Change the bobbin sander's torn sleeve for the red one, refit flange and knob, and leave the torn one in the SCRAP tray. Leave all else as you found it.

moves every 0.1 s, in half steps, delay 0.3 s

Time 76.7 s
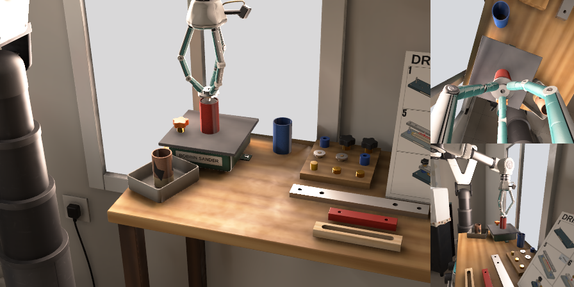C528 R486650601500600500451500413019t500486699i513509699m484510699e460556516

R498516501
R496522502
R496520502
R497514504t499512497i481491493
Rt499509498i486493495m517491494
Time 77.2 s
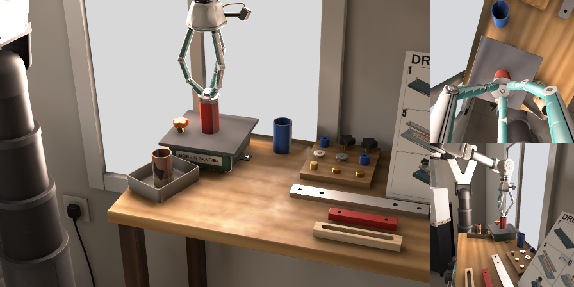C528 R486652601500600500451500413019t500487699i513509699m485510699e460557516

Rt500503499i495498498m506497498
R498498501t500500499i500501500m499500500
Rt500499499i501501500m499501500
Rt500498500i501501500m498501500
Rt500498500i502501500m498501500
Rt500497500i502501500m498501500
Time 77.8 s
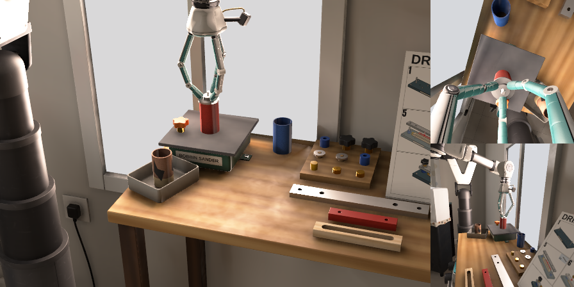C528 R486654601500600500451500413022t500485699i514510699m483511699e460558516

Rt500498500
hold
R498492501t500494500i505503500m496502500
R498480501t500489500i509504500m492504500
R498464501t500490501m494503500
R495452503m497501500
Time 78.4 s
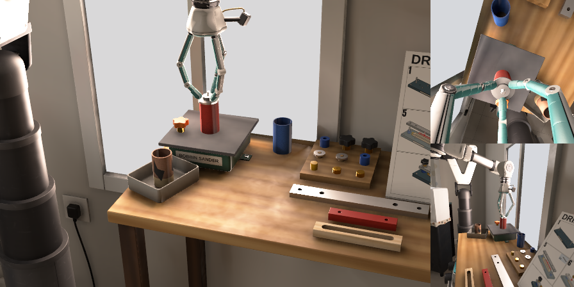C528 R486654601500600500451500413028t500481699i517511699m481512699e460558516

R481450502e501470493
R456458501i501500500e499470485
R436474500e498480483
R424492499e498492481
R428516499500502500500
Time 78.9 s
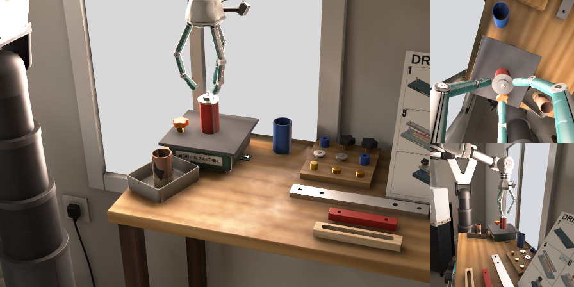C528 R485647601500600500451500413047t500470700i525515699m474515699e460553515

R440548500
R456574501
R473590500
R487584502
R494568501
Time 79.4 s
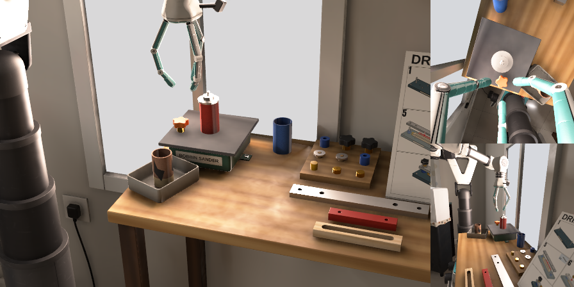C528 R472649601500600500450500413047t500470700i526515699m474515699e460555513

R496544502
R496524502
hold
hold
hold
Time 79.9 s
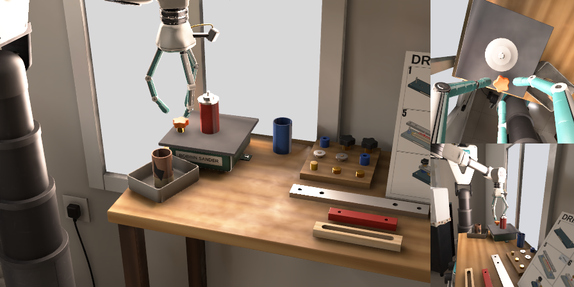C528 R469663601500600500450500413047t500470700i526515699m474515699e459563514

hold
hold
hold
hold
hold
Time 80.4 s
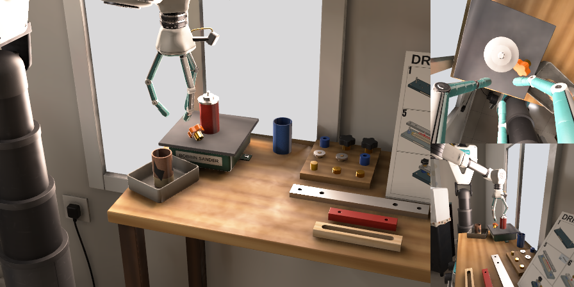C528 R469664601500600500450500413047t500470700i526515699m474515699e459563514

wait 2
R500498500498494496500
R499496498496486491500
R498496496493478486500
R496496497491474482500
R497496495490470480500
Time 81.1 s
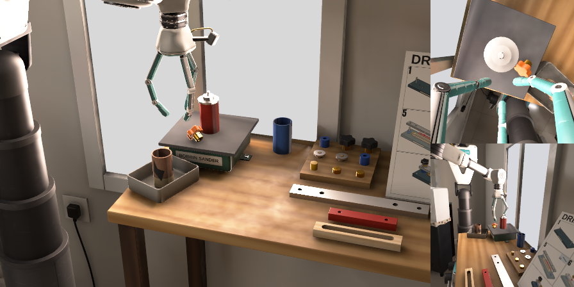C528 R469664600501600500451500413047t500470700i526515699m474515699e459563514

R496496493489468478500
R497496488489464478500
R497498486489464477500
R498500483488462475500
R500502482488462475500
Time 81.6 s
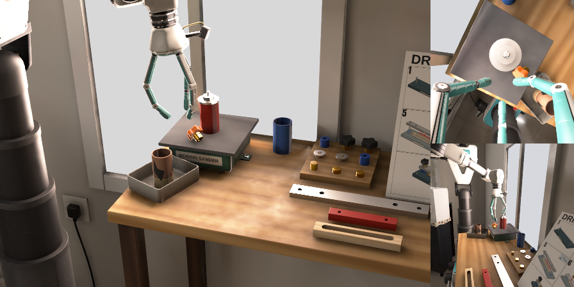C528 R470663599514599495469500405047t500470700i526515699m474515699e460558517

R498504481486460476500e500498500
R498506483486462476500e498516496
R497506484488462475500e498516496
R498506487489464477500e499510498
R497506488489466478500e497518495
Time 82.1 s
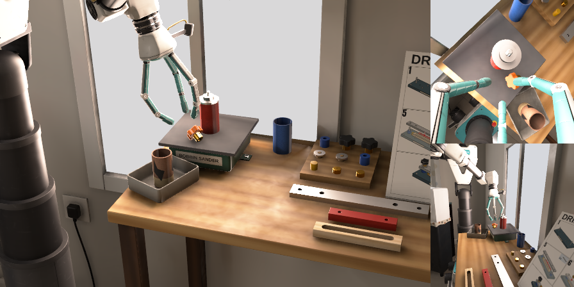C528 R471664595533594493495495400047t500470700i526515699m474515699e460556518

R498506492490470480500e496528491
R496506493491474482500e496528491
R497504495492478484500
R497502499495484489500
R498500501
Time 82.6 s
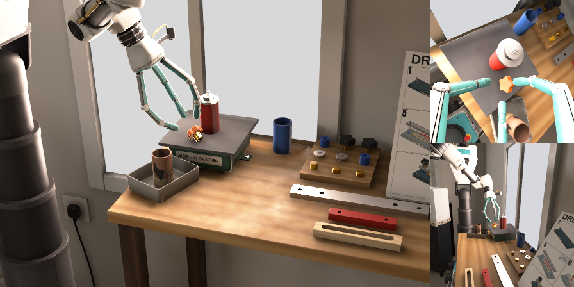C528 R472665592549587496518486403047t500470700i526515699m474515699e460560517

hold
hold
hold
R503508501499500498500
R507516501497500499500
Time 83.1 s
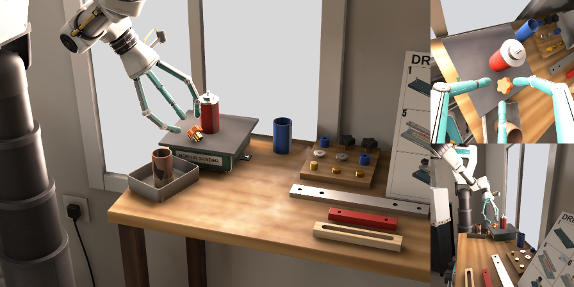C528 R473665591554584499525482405047t500470700i526515699m474515699e460560517

R512524503496500497500e496532495
R517528503t500503500i498499500m502499500e491548486
R516526501t500509500i493496500m507496500e491544482
R512520501t500513500i490494500m510494500e494528487
Rt500506500i491495500m509494500e496514493
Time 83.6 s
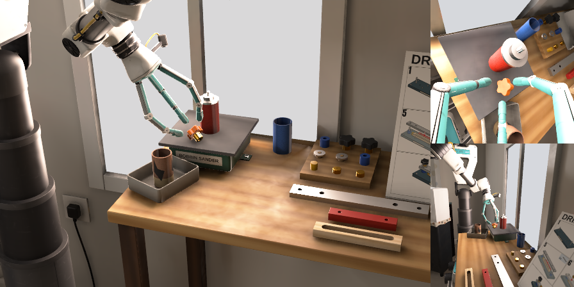C528 R474668591555584497525480405046t500471700i526515699m474515699e459564517

Ri499500500m500499500
R501502502t500503498i494497498m505497498
Rt500508497i488494496m510495496
Rt500510497i485492495m514493495
hold
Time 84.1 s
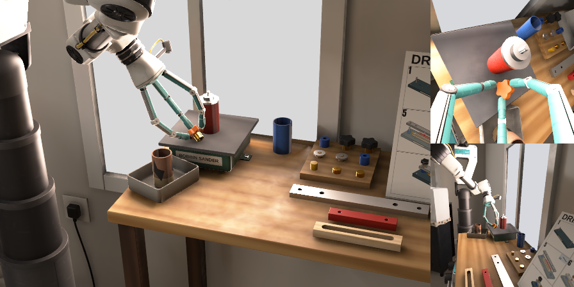C528 R476670591555583497525480405029t500482699i520511700m481511699e459568516

hold
hold
hold
R499498503
R499492503
R499486503503500501500
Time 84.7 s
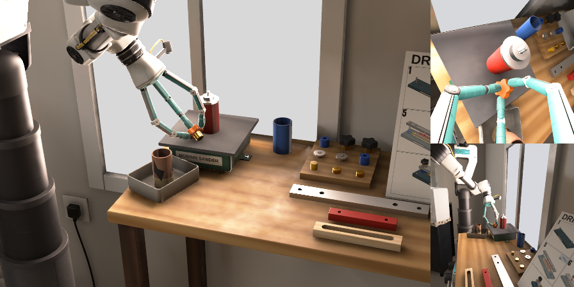C528 R476671591555583497525480405020t500491696i520507699m482507698e458568516

R499482503506502504500
R500480500512504507500i486497496
R503480496518508509500
R506480495526510512500
R510482493528512513500
R510486488532512516500
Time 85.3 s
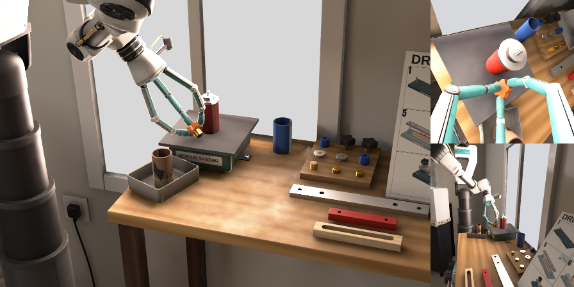C528 R476668591553585500524485404019t500491696i519506699m482506698e458566511

R514490487535514516500
R514494484538514519500
R517494485540516518500
R516496483542516517500
R517498485543516519500
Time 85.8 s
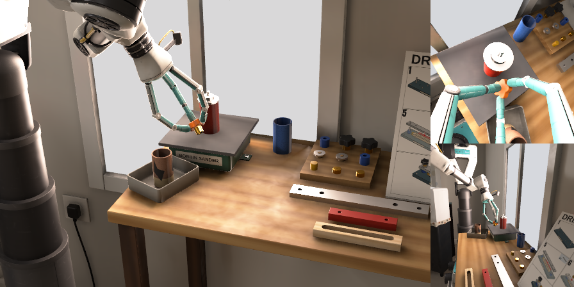C528 R478666590545588514516508402019t500491696i519506699m482506698e454567494

R514500484543516519500
R514502484543516519500
R514502484541516520500e437536426
R514504484540516518500e437538435
R515504486539516516500
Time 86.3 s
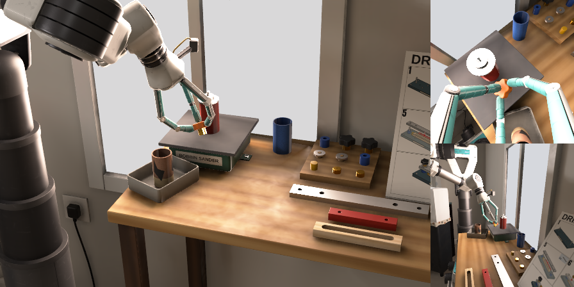C528 R481665588535587535502537407019t500491696i519506699m482506698e443572476

R515504486537516517500
R515504486535514516500
R515502486531512514500
R512504488528510513500
R511502490525510510500
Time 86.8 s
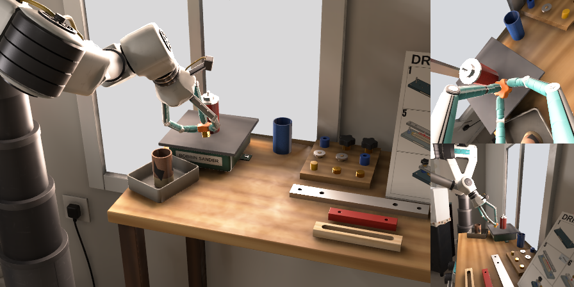C528 R483666585529578555485560422019t500491696i519506699m482506698e432578465

hold
R504500498
hold
hold
hold
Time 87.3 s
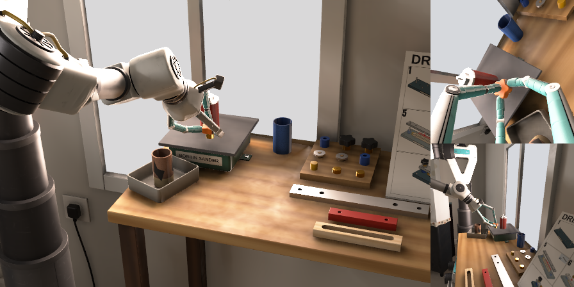C528 R486666584527570566475571434019t500491696i519506699m482506698e427581461

hold
hold
R497500504
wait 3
R500506504498500501500
R500512504497500499500
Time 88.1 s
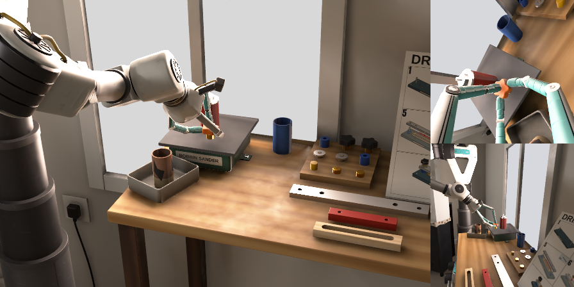C528 R486666584527570566475571435019t500491696i519506699m482506698e427581461

R498516505
R497514504497500499500i490498498m510498498
R499508503i496499499m503499499
R499504503t500499500i501500500m499500500
Rt500498500i501501500m499501500
Rt500497500i502501500m499501500
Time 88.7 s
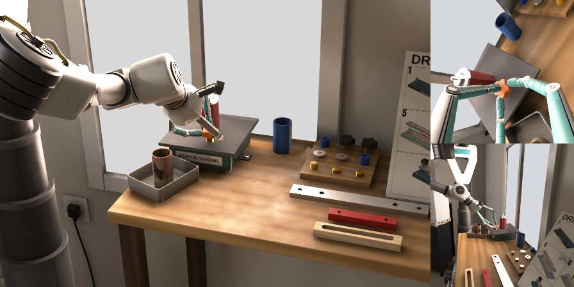C528 R486669584527571565475571434019t500491696i519506699m482506698e427583462

Rt500497500i502501500m499501500
Rt500492501i504503500m496503500
Rt500485502i506506500m493507500
Rt500486502i503506500m495506500
Rt500491502m498504501
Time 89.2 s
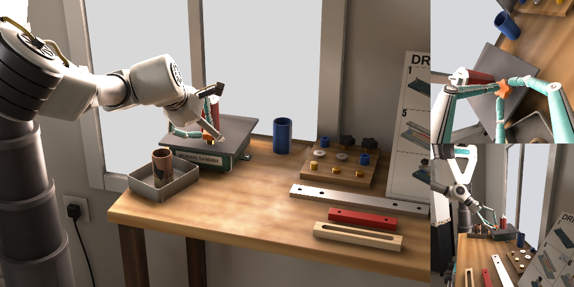C528 R486669584527571565475570433026t500487696i522508699m479508699e428583462

Rt500496501
hold
Ri500501500
hold
hold
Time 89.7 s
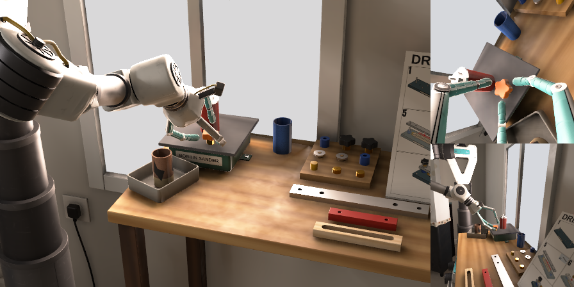C528 R486669584527571565475570433046t500471699i526515699m474515700e427583462

hold
R499496503
hold
R499494503
R499494503
R499492503
R499490503496502502500
R499488503494506505500
R498488505489512510500
R499488507485516514500
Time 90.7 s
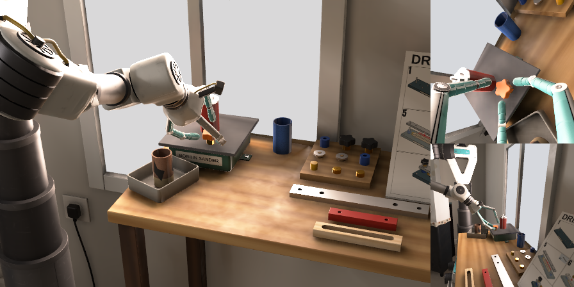C528 R486668584527571565475570433046t500471699i526515699m474515700e428582462

R500488509479520517500
R501486511475522521500e543476534
R501486511473526522500e552468543
R501486511472528525500e557464552
R501486511470530526500
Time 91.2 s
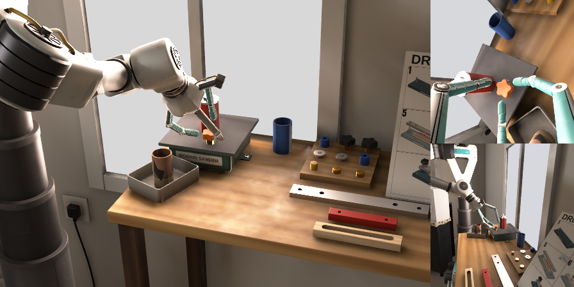C528 R486667584527579556463562430047t500471699i526515699m474515700e433579466

R503484512468530527500
R504486513468530527500
R504488513468530527500
R504490513470530526500
R506492513470528526500
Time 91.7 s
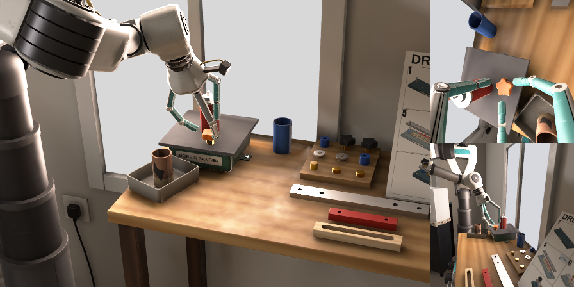C528 R486665584521592533440539430047t500471699i526515699m474515700e445571479

R504494513472526525500
R504496513475524521500
R503496512478522519500
R503496510481518516500
R501496506487512511500
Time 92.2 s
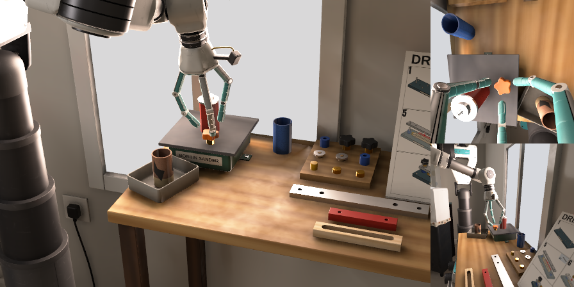C528 R486664585508599511422513438047t500471699i526515699m474515700e454564495

R500498504
hold
hold
hold
R498508501
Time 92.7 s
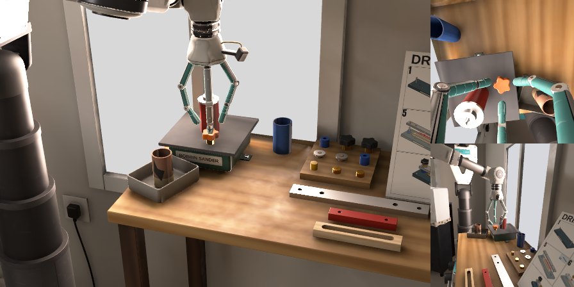C528 R486664585500600500416500446047t500471699i526515699m474515700e457563503

R498516501
R498526501
R499530503t500502500i498499500m503499500
R499526503t500504500i496498500m505498500
R501520502t500504500
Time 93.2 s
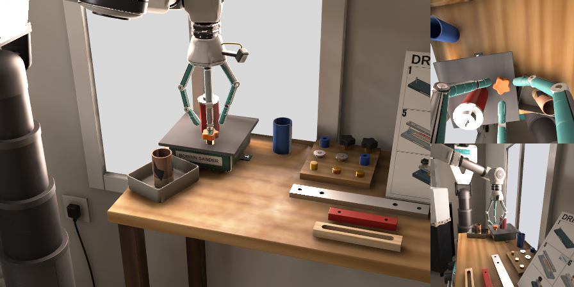C528 R486666585500600500416500446047t500471699i526515699m474515700e457565503

Rt500504500i496498500m504497500
R498506501t500504500i496498500m504497500
Rt500504500m504497500
Rt500504500i496498500m505498500
Rt500503499i496498499m504498498
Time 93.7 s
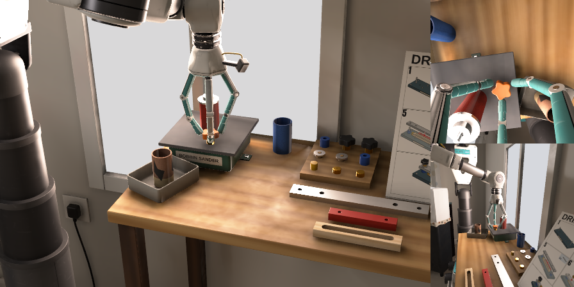C528 R487670585500600500416500446035t500476699i521512699m479512700e456567504

Rt500509497i488493496m512493495
Rt500515495i481489493m519488492
Rt500516495i480488493m520487493
R499492503i481488493
R499482503
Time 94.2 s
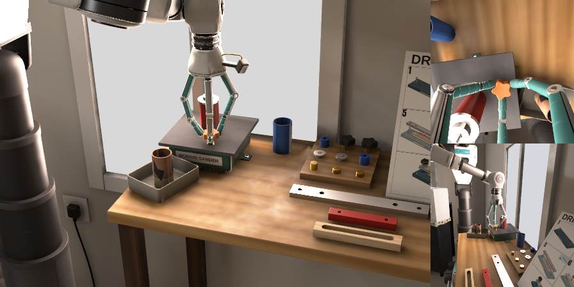C528 R486670585500600500416500446030t500478699i519511699m483511699e456567504

R499462503
R499442503
R499418503500496500500
R499398503500490500500
R499390507500480500500
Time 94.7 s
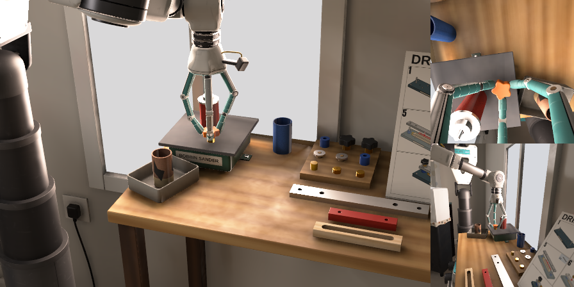C528 R486667585500600500416500446028t500479699i518511699m483511699e457565503

R499396516500472500500
R499420530498466501500i482487493m518486493
R497450548498460501500e512468539
R497478562498460501500e515486557
R498496568500460500500e514496560
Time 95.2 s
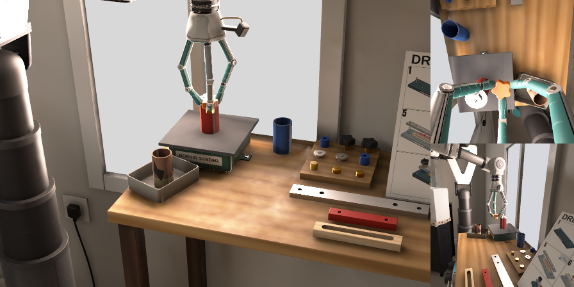C528 R486648586500600501422501437028t500479699i518511699m483511699e458553502

R498504563500462500500
R496510551500466500500
R497506535500474500500
hold
R500500509
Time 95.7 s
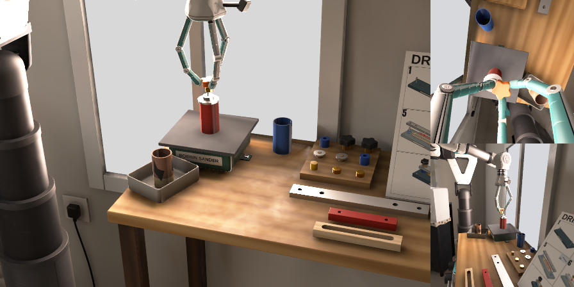C528 R486644597500600500443500418028t500479699i518511699m483510699e460552513

hold
hold
hold
R496500500
R494502501
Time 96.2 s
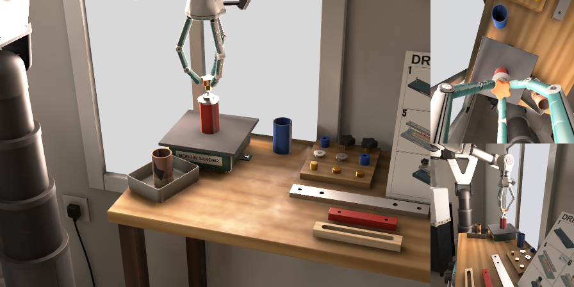C528 R486645601500600500450500413028t500479699i518511699m483510699e460552515

R494504501i483486493m517485493
R496506500
R496508502
R498508501
R498508501
R498506501
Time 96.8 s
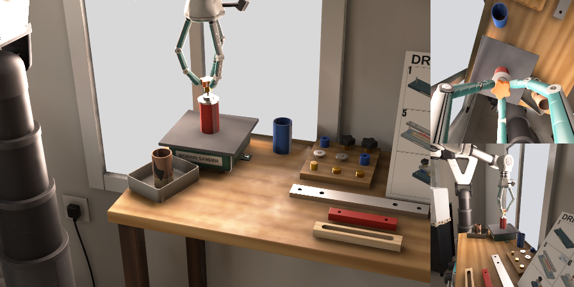C528 R485646601500600500450500413028t500478699i518510699m483509699e460553515

hold
hold
hold
R499500503500506500500
R499500503500514500500
R499500503500536500500
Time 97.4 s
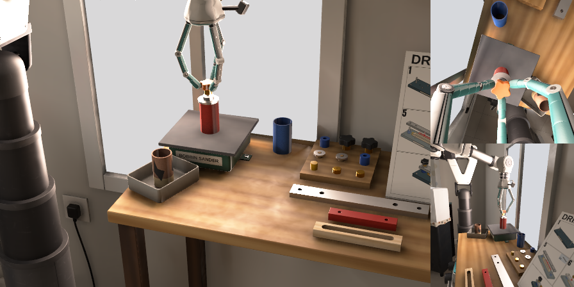C528 R485648600500600500450500413028t500478699i518510699m483509699e460554515

R499500503500562500500
R499500503499594498500
R499500503499620498500
R499500503499638498500e498510496
R501500502500646500500
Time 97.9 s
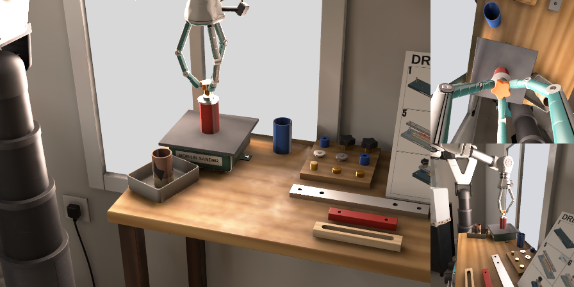C528 R485648601500600500432500427028t500478699i518510699m483510699e460555514

R500500500500648500500
R500500500500648500500
R500500500500650500500e498514496
R500500500500650500500m516485493
R499500498500650500500
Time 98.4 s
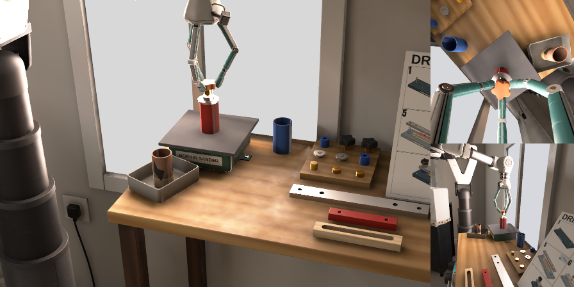C528 R485648601500600500401500514028t500478699i518510699m483510699e460558514

R499500498499648498500
R499500498499648498500
R499500498500648500500e497520499
R498500496500650500500
R496500497500650500500
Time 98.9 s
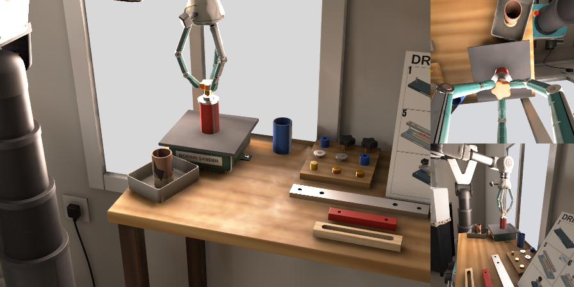C528 R485648601501600500462500593028t500478699i518510699m483510699e459562514

R496500497500650500500
R496500497500648500500
R495500498500648500500e494526496
R495500498500648500500
R496500500500648500500
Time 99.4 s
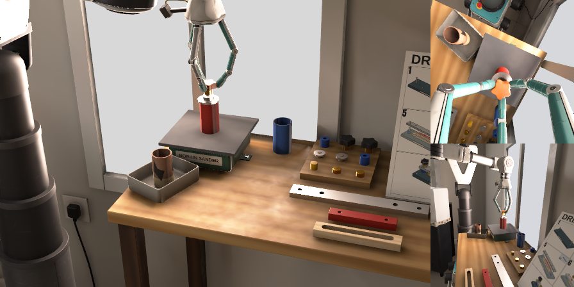C528 R486648601501600500561500579028t500478699i518510699m483510699e459567513

R496500500500648500500
R494500501500648500500e492534502
R495500503500650500500
R495500503500650500500
R495500503502646499500
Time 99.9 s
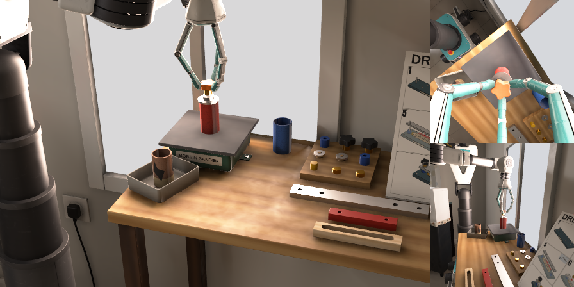C528 R486648601500600499599500488028t500478699i518510699m483510699e457573514

R495500504502628499500e490532503
R497500504500604500500t500512497i488490495m512488495
R497500504500570500500t500504499i496496499m504496499
R498500505500538500500t500499500i501500500m499500500
R498500505499516498500t500499500i501501500m499501500
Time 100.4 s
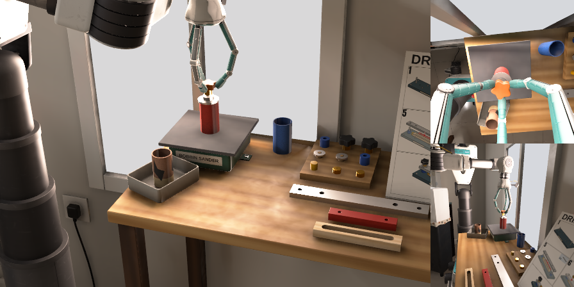C528 R486648600500600500544500410028t500478699i518510699m483510699e455580514

Rt500498500i501501500m498500500
Rt500498500i501501500m498500500
R499500503500500500500t500494500i505503500m493502500
Rt500496500i505503500m493503500
Rt500497500i504502500
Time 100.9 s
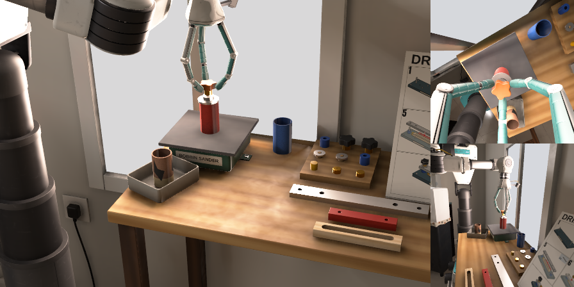C528 R486648601500600500521500402034t500476699i520512699m481512699e455581515

Rm499501500
R499498503500494500500
R499498503500468500500
R499498503500434500500
R498498501498398501500i501500500
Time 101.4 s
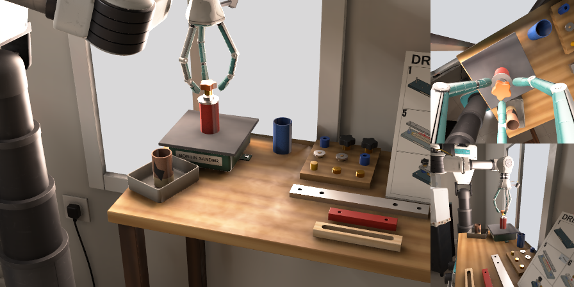C528 R486648601500600500521500402046t500471699i525515699m474515699e455581514

R498498501498374501500
R499498503498360501500e512460497
R499498503500354500500
R498498501500352500500
R496498502500352500500
